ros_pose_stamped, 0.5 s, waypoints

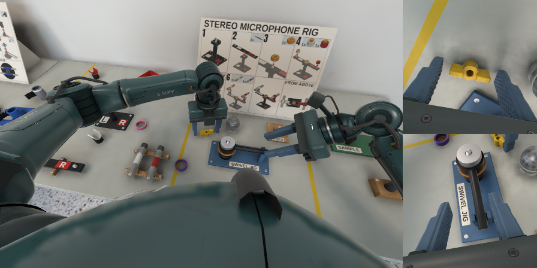R 395 -100 106, -3 75 -66, 100 4 0, 46. L 468 86 23, 0 1 -100, 38 -93 -1, 65. Base. Head 13 53. Camera 102 17 494, 59 14 -80, 23 -97 0
right_pose: {position: {x: 0.3951, y: -0.0999, z: 0.1058}, orientation: {x: -0.632, y: -0.656, z: -0.287, w: 0.296}}
right_gripper: {position: 0.0463}
left_pose: {position: {x: 0.4678, y: 0.0861, z: 0.0235}, orientation: {x: -0.981, y: -0.192, z: -0.001, w: 0.003}}
left_gripper: {position: 0.0646}
base: {forward: 0.0000, left: 0.0000, turn_left: 0.000}
head: {pan: 0.232, tilt: 0.923}

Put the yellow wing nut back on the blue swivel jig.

right_pose: {position: {x: 0.3867, y: -0.1791, z: 0.1240}, orientation: {x: -0.631, y: -0.656, z: -0.286, w: 0.297}}
right_gripper: {position: 0.0480}
left_pose: {position: {x: 0.4675, y: 0.0857, z: 0.0188}, orientation: {x: -0.981, y: -0.192, z: -0.002, w: 0.002}}
left_gripper: {position: 0.0078}
base: {forward: -0.0002, left: 0.0001, turn_left: 0.000}
head: {pan: 0.230, tilt: 0.922}
